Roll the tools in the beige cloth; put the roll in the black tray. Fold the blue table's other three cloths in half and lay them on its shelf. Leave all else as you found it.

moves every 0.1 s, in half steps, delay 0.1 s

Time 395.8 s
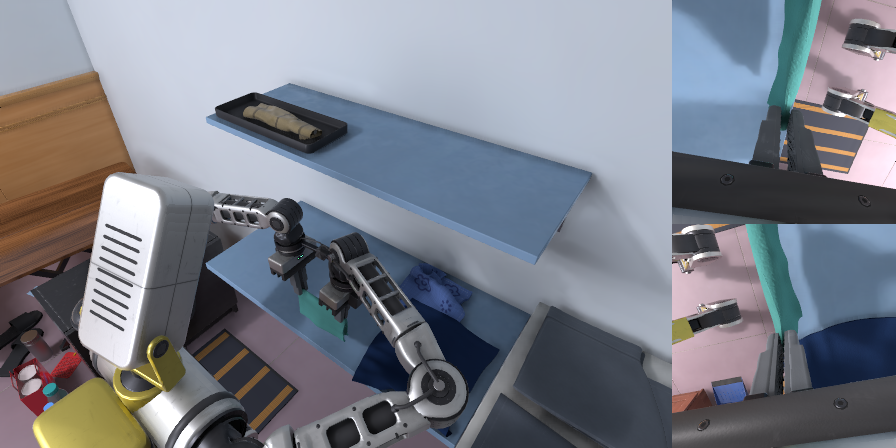C539 R496685399491599507565501576004e532645331 L472684419509599492435500424009e402644450

R500458500e500458500 L500458500e500458500
R500458500e500458500 L500460500e500458500
R500458500e500458500 L500458500e500458500
R500458500e500458500 L500458500e500458500
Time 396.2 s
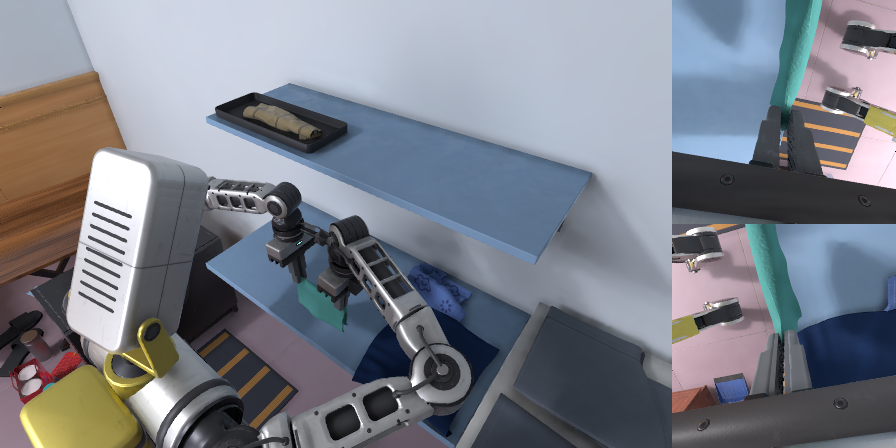C539 R496674398491599507565501576004e532635332 L472674419509599492435500424009e402634450

R500458500e500458500 L500458500e500458500
R500460500e500458500 L500460500e500460500
R500460500e500458500 L500458500e500460500
R500460500e500460500 L500460500e500460500
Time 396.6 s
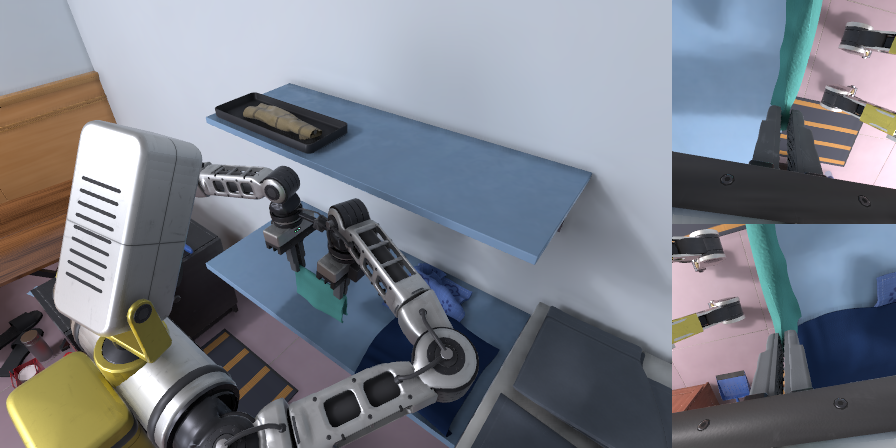C539 R496665398491599507565501576004e532626332 L472665419509599492435500424009e402625450

R500462500e500462500 L500462500e500460500
R500460500e500460500 L500460500e500460500
R500460500e500460500 L500460500e500460500
R500462500e500460500 L500462500e500462500
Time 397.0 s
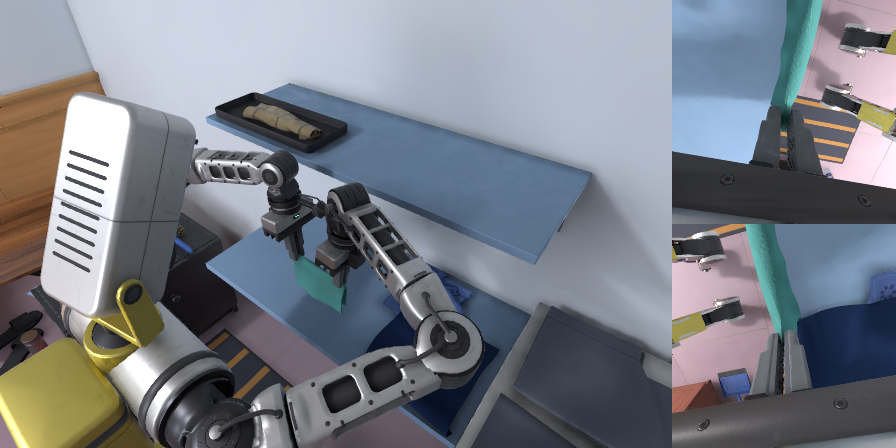C539 R496656399491599507565501576004e532617332 L472656419509599492435500424009e402616450

R500460500e500460500 L500462500e500460500
R500458500e500458500 L500458500e500458500
R500458500e500458500 L500458500e500458500
R500460500e500460500 L500458500e500460500
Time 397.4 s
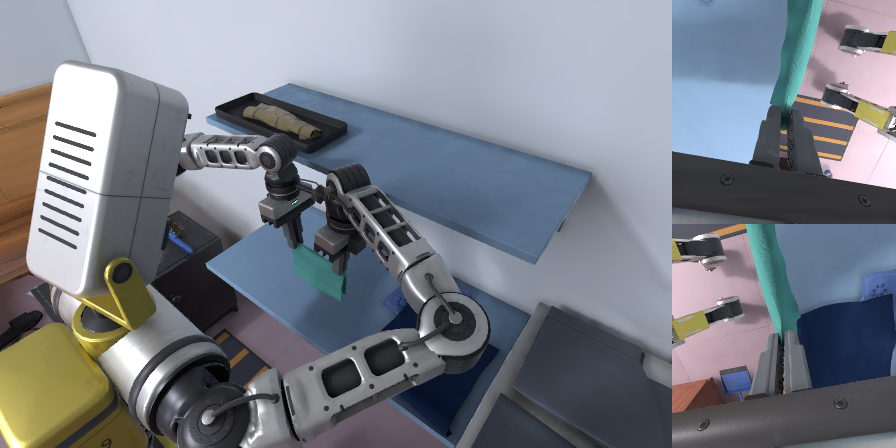C539 R496647398491599507565501576004e532608331 L472647419509599492435500424009e402607450

R501462501e500462500 L500462500e500462500
R500464500e500462500 L500464500e500462500
R500462500e500460500 L500462500e500460500
R501460499e500460500 L500460500e500460500
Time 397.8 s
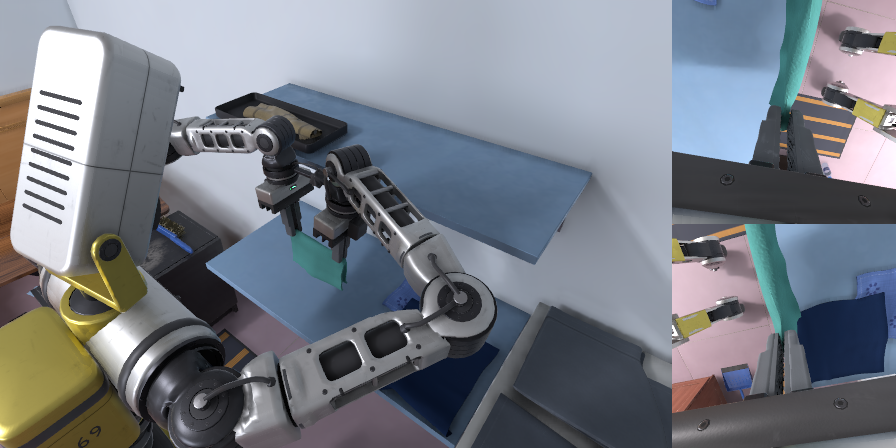C539 R496638399491599507565501576004e532599332 L472638419509599492435500424009e402598450

R501460499e500462500 L500462500e500462500
R500462500e500462500 L500462500e500462500
R500462500e500462500 L500462500e500462500
R500464500e500462500 L500464500e500462500
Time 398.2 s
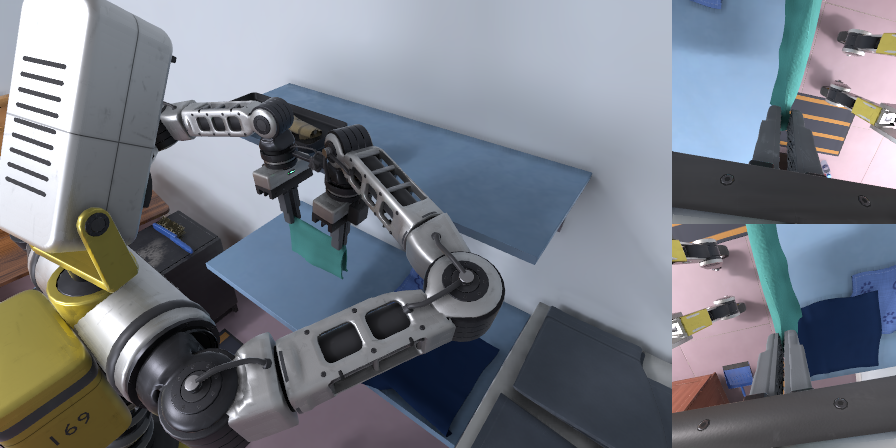C539 R496629398491599507565501576004e532590331 L472629419509599492435500424009e402589450

R500468500e500464500 L500468500e499464501
R500476500e501468499 L500476500e499470501
R500484500e501480499 L500484500e499480501
hold
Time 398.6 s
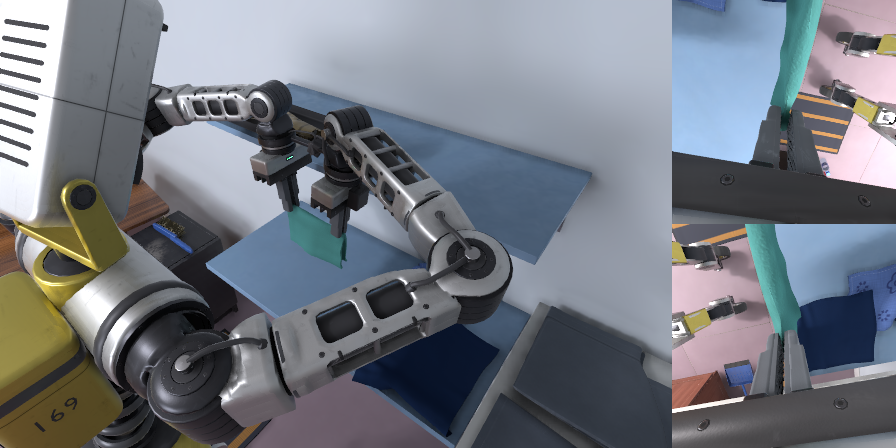C539 R496622398491599507565501576004e532582331 L472622419509599492435500424009e402581450

hold
hold
hold
R501484501504500496500 L500484500504500496500
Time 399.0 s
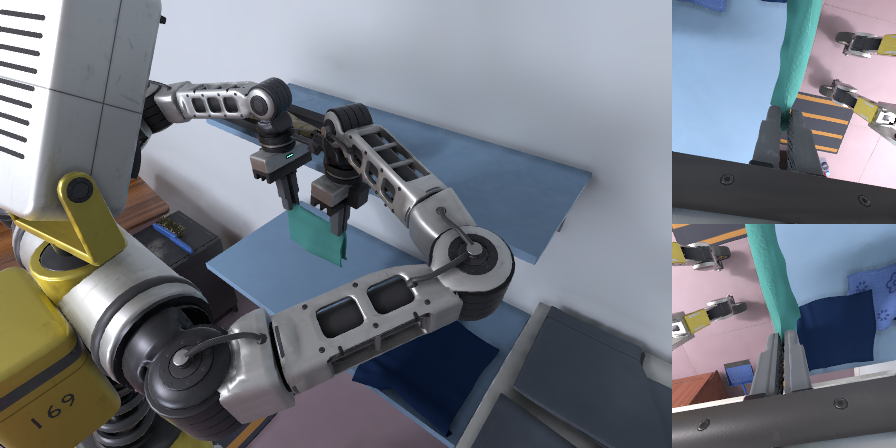C539 R496622399491599507565501576004e532582331 L472622419509599492435500424009e402580450

R503468503509500492500 L501468501509500492500
R504450502513500488500 L503450503513500488500
R505440503518500484500 L504440504516500485500
R507438505518500484500 L507438505519500486500
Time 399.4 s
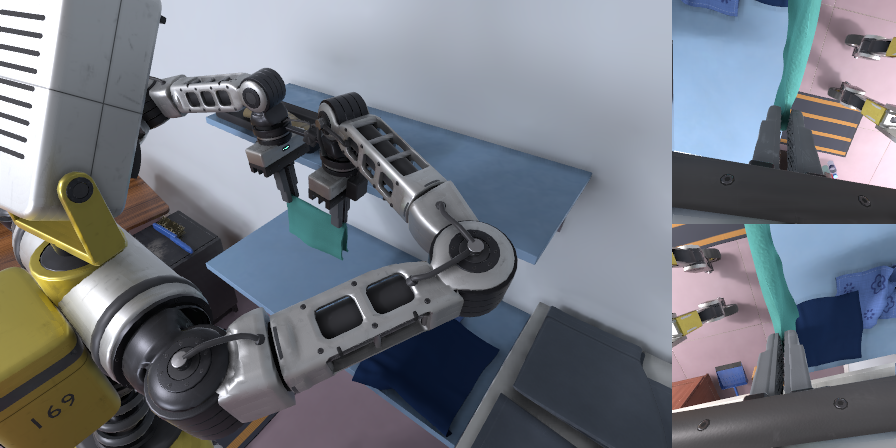C539 R497615399496599513565492576004e532578330 L473615419514599499435508424009e401577449

R508442506518500484500 L508442506519500486495
R513446512519500486500 L512446511518500484500
R515448516519500486500 L515450516518500484500
R515458516515500487500 L515460516515500487500e493474493
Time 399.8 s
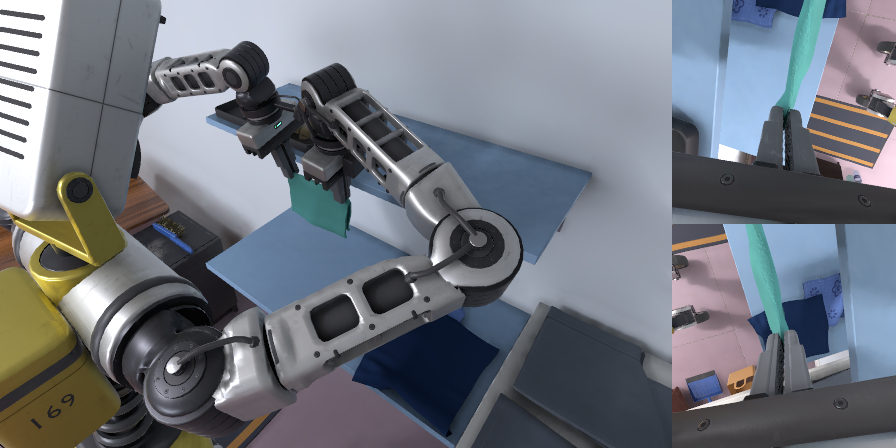C539 R499602401508596527563474573004e531572328 L475602421526596513437527427005e400570448

R512472513512500489500 L511470512510500491500
R507486507 L507484507506500495500
hold
hold
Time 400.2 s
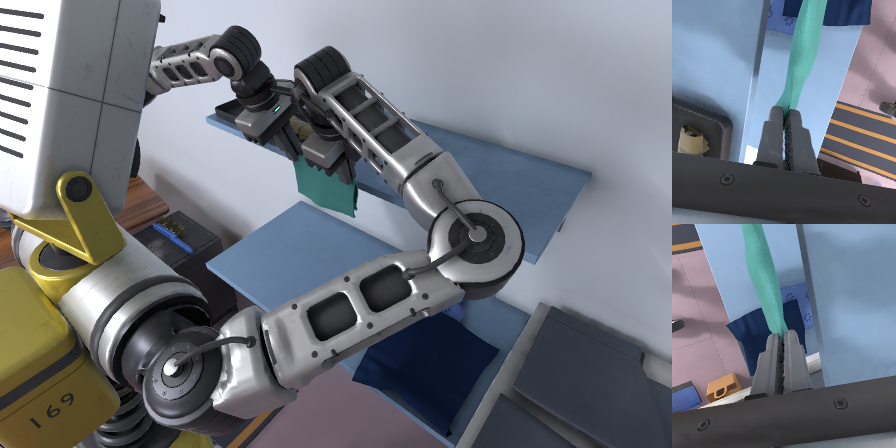C539 R501596403515592535560463571004e530569327 L477596424533592520439537430005e399566446

hold
hold
B507500500
B521500500
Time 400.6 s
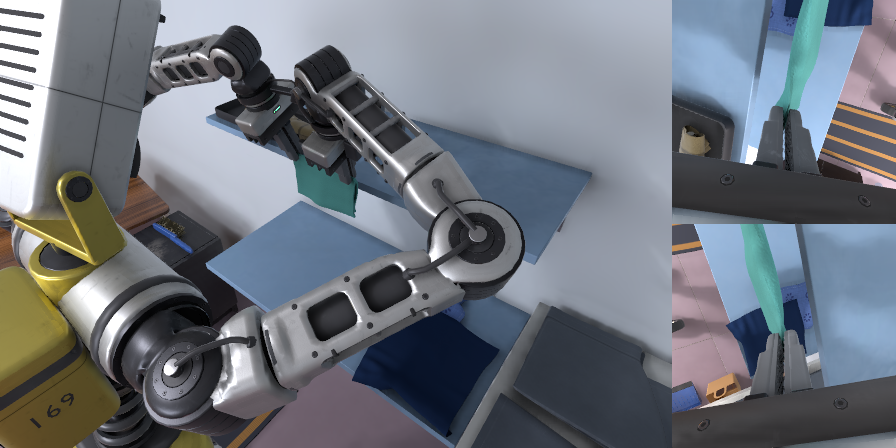C539 R501596403515592535560463571004e530569327 L477596424533592521439537430005e399566446

B536500500
B547500500
B552500501
B551500501
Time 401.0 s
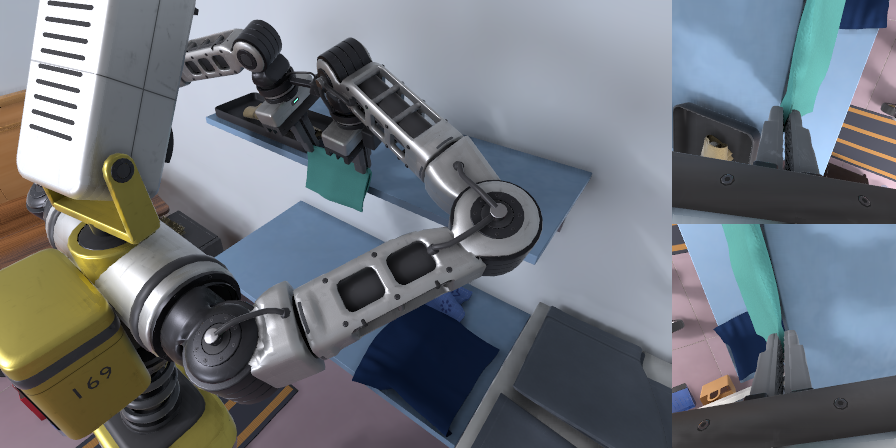C539 R510596414515592535560463571004e539569338 L486596434533592521439537430005e408566457

B544500500
R499498499 B531500500
B514500500
hold
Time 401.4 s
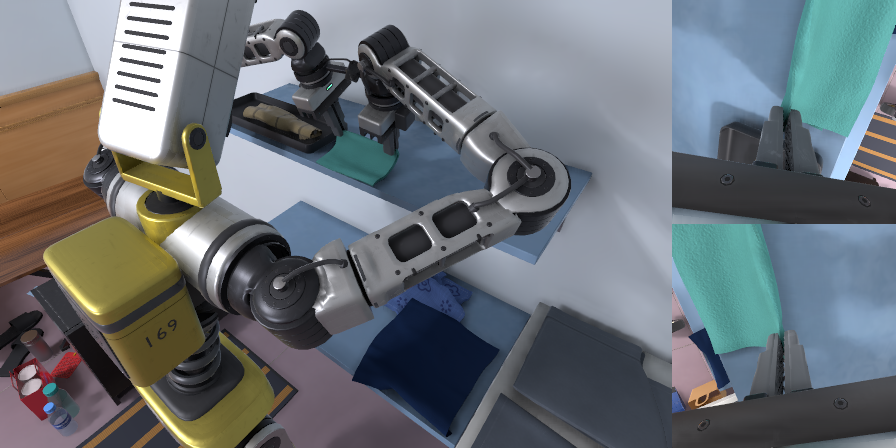C539 R524596429514593535561464571004e552569353 L500596450532592520439537429005e421566472

hold
hold
hold
hold
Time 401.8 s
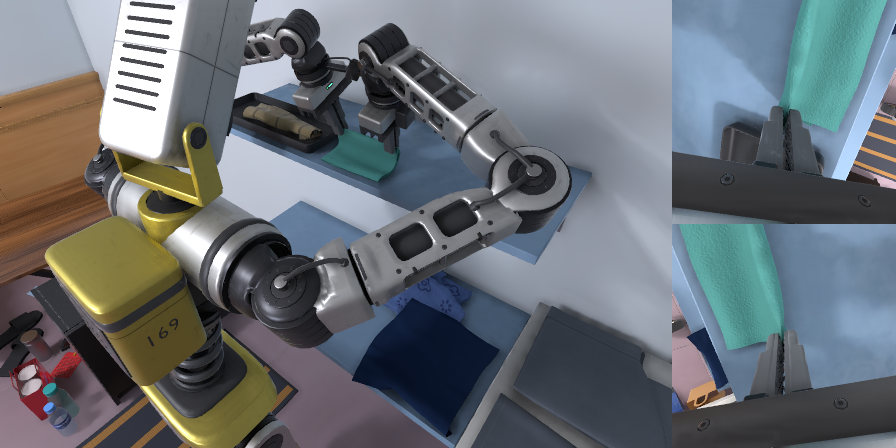C539 R523595429515592536560463571004e552569353 L499595449533592521440537430005e421566472

hold
R505504506 L505504506
R515510516 L515510516
R524516527 L522514528
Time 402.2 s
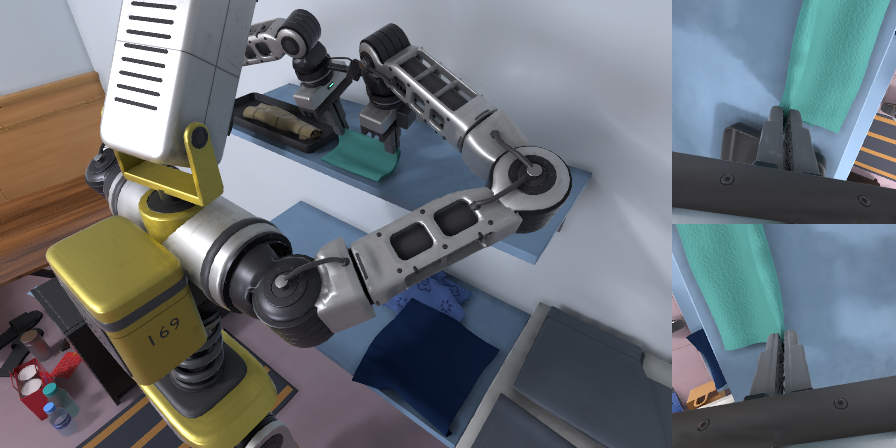C539 R524596429515592535560463571004e552570353 L500596450533592521440537430005e421566472

R529518536 L530518537
R536520543 L537520542
R538520546501500499500 L537520545
R537518542 L536516543
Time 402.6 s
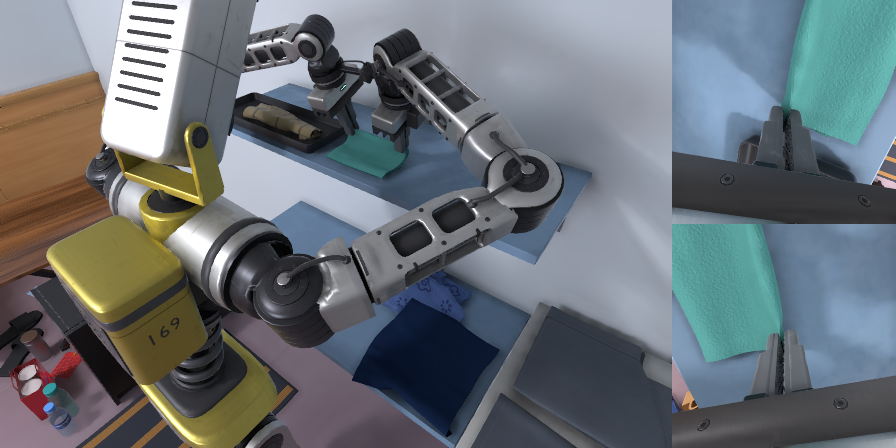C539 R530600437515593535560464571004e552572357 L506600458532592520439537430005e424569472

R534514539 L534514539
R533510537 L533510537
R530506537 L532508539
R530506537 L530506537e519500491
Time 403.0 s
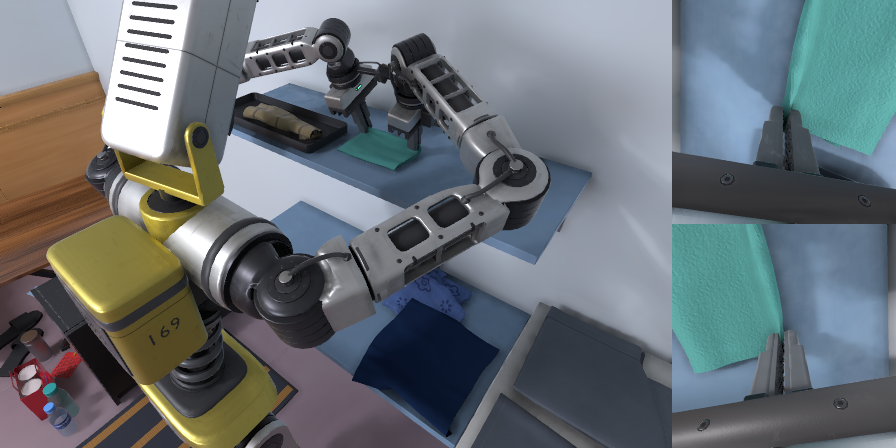C539 R538603446515592535560463571004e551575362 L514603467532592520439537429005e429572472

R532506536 L532506536
R530506534 L530504534
R529504533 L528504531
R525504528 L524504530
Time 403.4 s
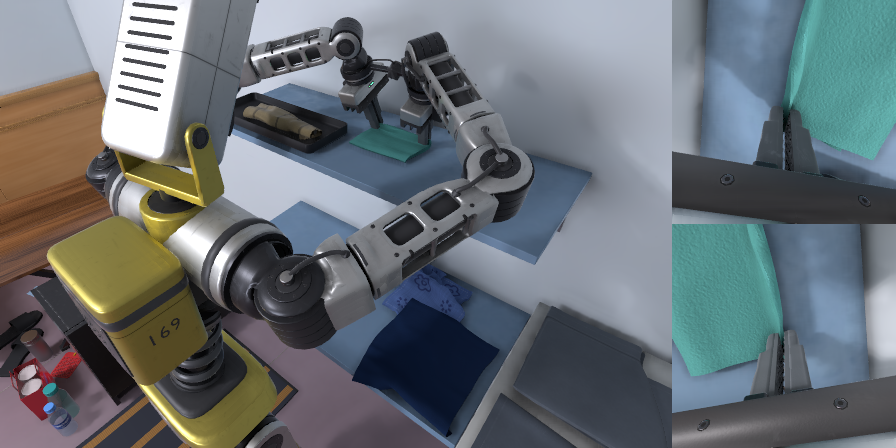C539 R545605454515592535560463571004e549576367 L521604475532592520439537430005e434573470

R523504525 L521504527
R521504524 L521504524
R517504522 L520504522
R515504516 L516504518
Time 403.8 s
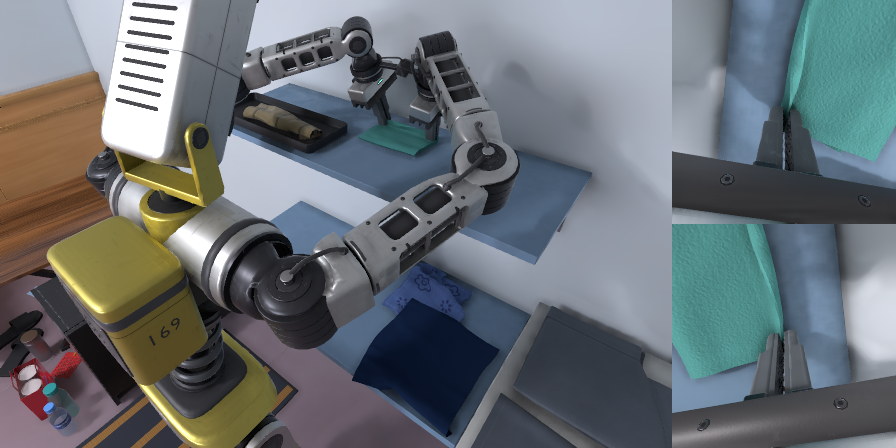C539 R550605460515592535560463571004e546576372 L526605481533592520439537429005e438574467

R511502512 L511502512
R505502506
hold
hold
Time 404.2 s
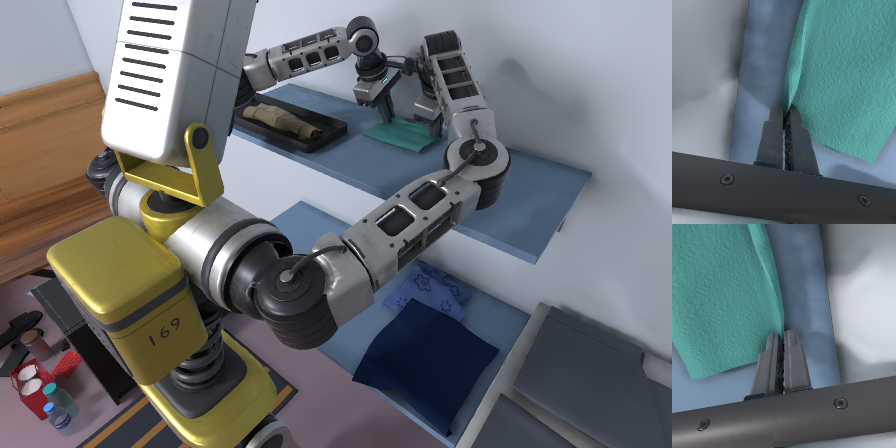C539 R552606463515592536560463571004e544576375 L528606483533592521440537430005e441575466

hold
R501500501501500499510 L501500501501500499510
R503498503504500496508 L503498503503500497508
R503498503505500493500 L503498503504498496500
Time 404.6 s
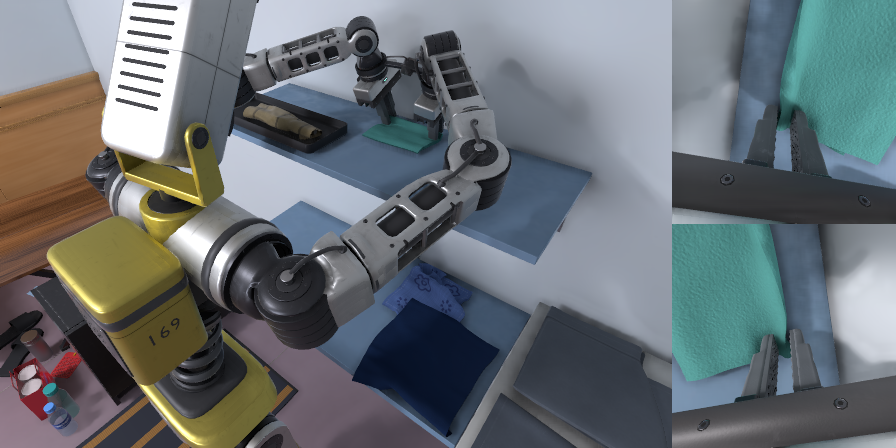C539 R552605463516592537560462570014e544576374 L528605484533592521440538430015e441575466

R504498504506500495504 L504498504507498493505
R505496506506500495500 L502496506507500493500
R504496504506502495505 L502496506506500495505
R504496504506502495500 L505496506506500495500
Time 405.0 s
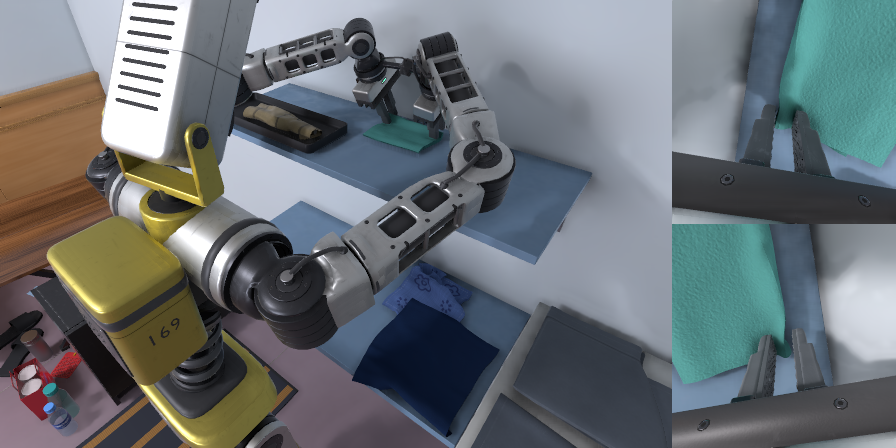C539 R553605464520589540558456568023e545576373 L529605484537589526442544431023e439575467

R504496504506500495504 L504496504504500496505
R504496504 L503496503503500497500
R503498503503500497500 L503496503504500499500
hold
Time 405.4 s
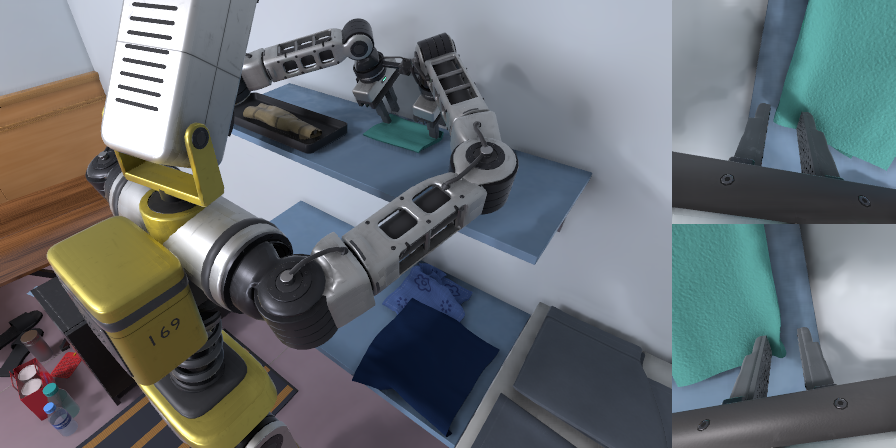C539 R554604465523587543557452567027e546576372 L529604485539587529443548433028e438575468

R501500501
hold
hold
R500498500500498500496 L501500501499500499495
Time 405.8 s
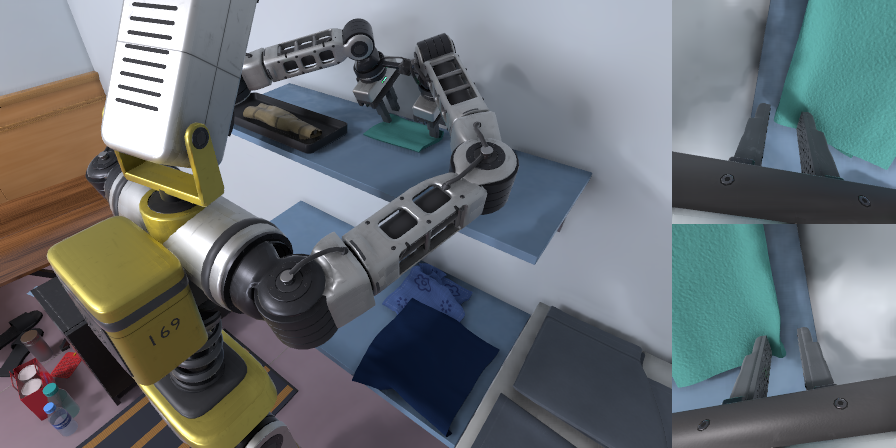C539 R554604465523587544557451566027e546576372 L530604486539587530443548433028e438574467

R501498501500498503495 L503500503499500499494
R503498503 L504500504
R504500504500500500500 L507500505
R507500507 L507500507
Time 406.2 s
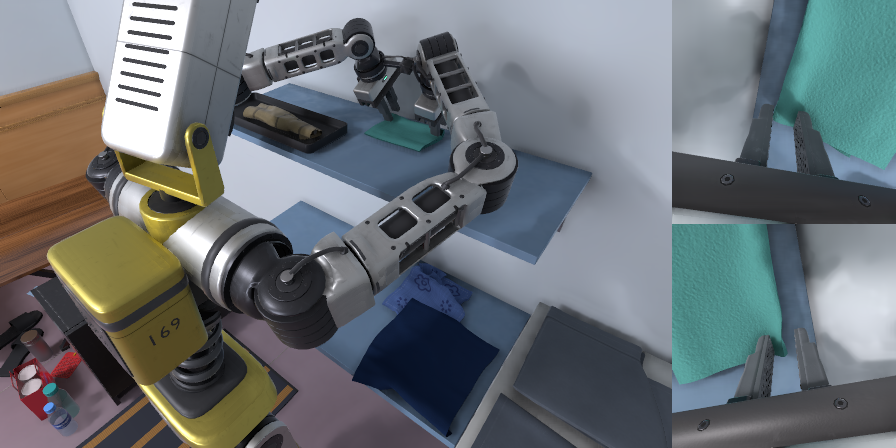C539 R554603466522587544557452567022e546576372 L530603486540587529444548433022e439575467

R509502510 L509500510
R508502512 L509500510
R508500509 L508502509
R507500507 L507500507
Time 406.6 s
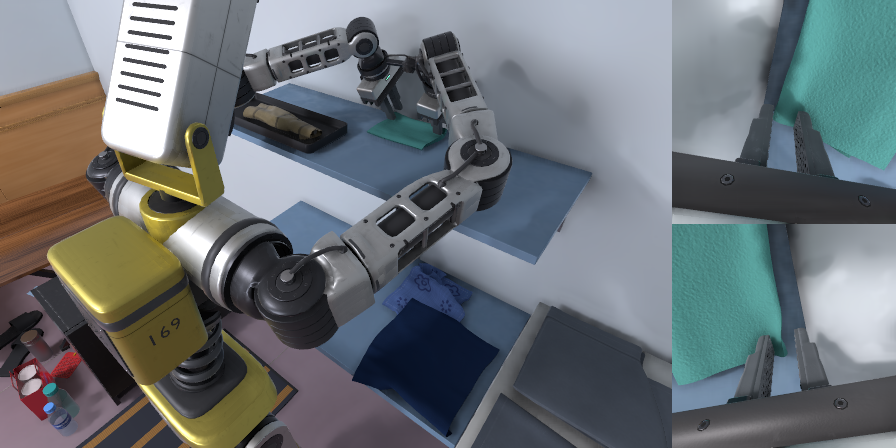C539 R556603468522587544557452567022e545576374 L532603488540587529444548433022e441575466

R505500506 L504500504
L501500504
hold
L500500500
